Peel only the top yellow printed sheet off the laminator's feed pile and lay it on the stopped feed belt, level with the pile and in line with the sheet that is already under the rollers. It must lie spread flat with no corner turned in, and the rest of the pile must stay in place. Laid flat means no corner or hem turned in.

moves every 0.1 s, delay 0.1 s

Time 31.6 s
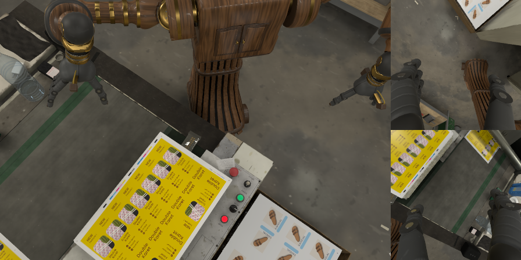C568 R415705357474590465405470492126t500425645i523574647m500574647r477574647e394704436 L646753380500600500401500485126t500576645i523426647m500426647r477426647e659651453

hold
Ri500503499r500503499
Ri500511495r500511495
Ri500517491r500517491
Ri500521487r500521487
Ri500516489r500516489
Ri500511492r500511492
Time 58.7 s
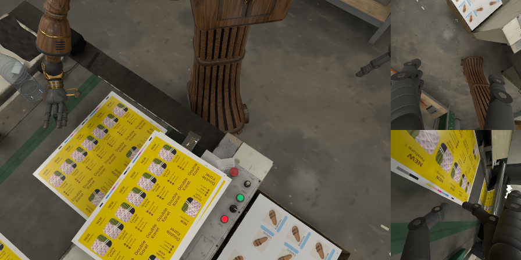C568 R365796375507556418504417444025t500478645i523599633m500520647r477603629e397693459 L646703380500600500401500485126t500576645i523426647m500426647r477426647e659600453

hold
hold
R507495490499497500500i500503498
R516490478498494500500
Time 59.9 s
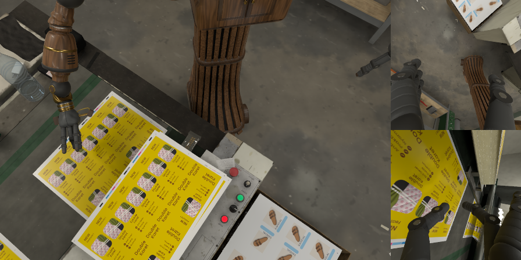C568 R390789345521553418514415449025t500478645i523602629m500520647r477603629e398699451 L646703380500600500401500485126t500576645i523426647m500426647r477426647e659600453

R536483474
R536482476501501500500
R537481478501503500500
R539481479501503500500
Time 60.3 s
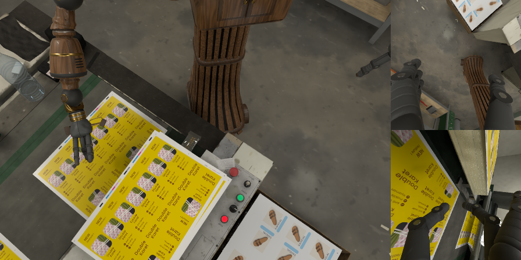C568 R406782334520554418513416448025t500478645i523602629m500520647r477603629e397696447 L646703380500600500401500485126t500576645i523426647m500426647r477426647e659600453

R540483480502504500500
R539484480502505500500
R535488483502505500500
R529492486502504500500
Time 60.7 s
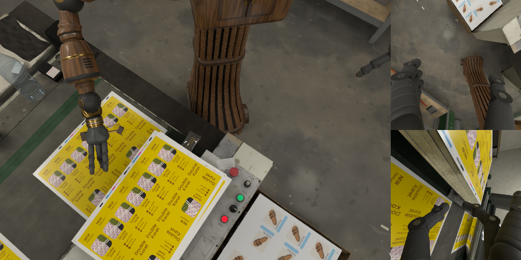C568 R421776326515555418510417445025t500478645i523602629m500520647r477603629e399700446 L646703380500600500401500485126t500576645i523426647m500426647r477426647e659600453

R521495489501503501500
R514497492501503500500
R510498496
R508499498
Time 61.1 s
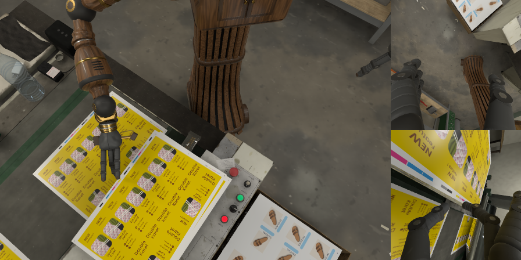C568 R431773321510558419507418443025t500478645i523602629m500520647r477603629e405712446 L646703380500600500401500485126t500576645i523426647m500426647r477426647e659600453

R508500498
R508500498
R508499498
R508499498
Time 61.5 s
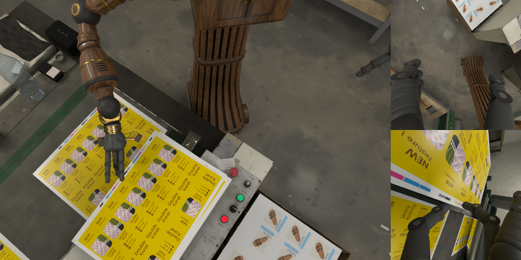C568 R435773319510558419507418443025t500478645i523602629m500520647r477603629e408717446 L646703380500600500401500485126t500576645i523426647m500426647r477426647e659600453

R508500498
R507500499
hold
hold
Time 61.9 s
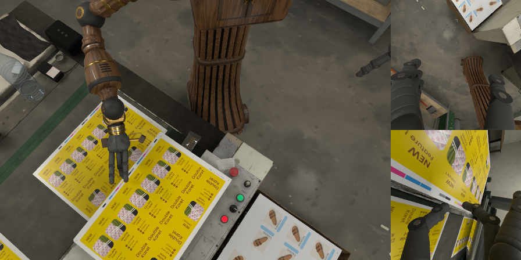C568 R438773319510558419507418443025t500478645i523602629m500520647r477603629e410720446 L646703380500600500401500485126t500576645i523426647m500426647r477426647e659600453

R502499499
hold
R501499500499500500500
R497499502
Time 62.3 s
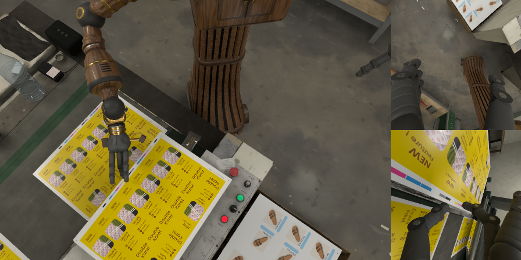C568 R438773319510558419507418443025t500477645i523602629m500520647r477603629e410720446 L645703380500600500401500485126t500576645i523426647m500426647r477426647e659600453

R493497505t500499500m500502500
R487491506499500500500
R483484504498500500500t500497500m500504500
R483475497497500499500t500497500
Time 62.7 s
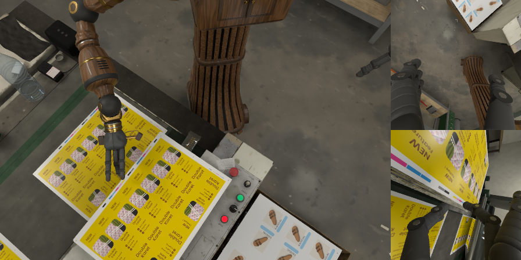C568 R433769321510556418507417445028t500476645i523602629m500522647r477603629e403709446 L646703380500600500401500485126t500576645i523426647m500426647r477426647e659600453

R484469491496500499500t500497500m500503500
R485468485496500500500t500497500m500503500
R486471481496500500500t500497500
R489478483496500499500t500496500m500503500
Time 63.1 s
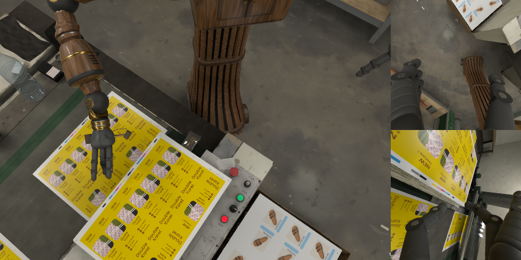C568 R427757315510552415507414449035t500473645i523602629m500526647r477603629e397693440 L646703380500600500401500485126t500576645i523426647m500426647r477426647e659600453

R493486490
R496494496m500502500
R499498499499500500500
hold
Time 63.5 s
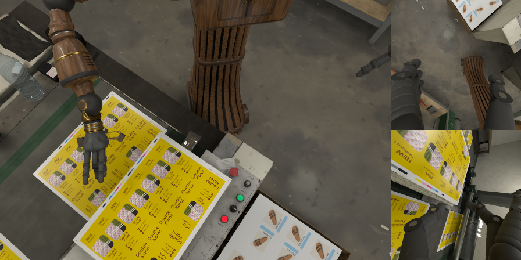C568 R424752311511549413506413452040t500470645i523602629m500528647r477603629e396689437 L646703380500600500401500485126t500576645i523426647m500426647r477426647e659600453

hold
R500500500
hold
hold
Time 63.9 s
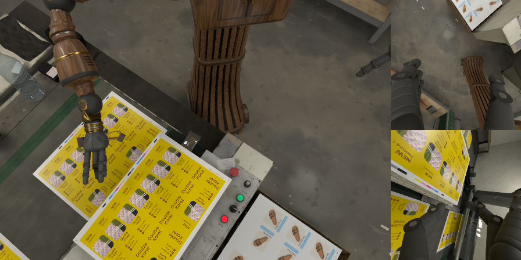C568 R424752311511549413506413452041t500470645i523602629m500528647r477603629e396689437 L646703380500600500401500485126t500576645i523426647m500426647r477426647e659600453

hold
hold
hold
hold
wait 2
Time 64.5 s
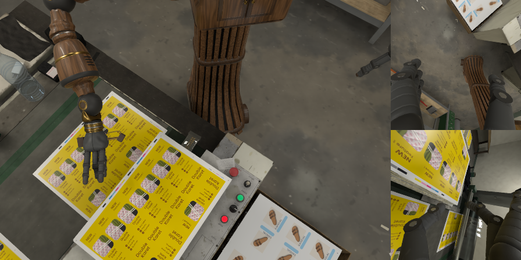C568 R424752311511549413506413452041t500470645i523602629m500528647r477603629e396689437 L646703380500600500401500485126t500576645i523426647m500426647r477426647e659600453

done
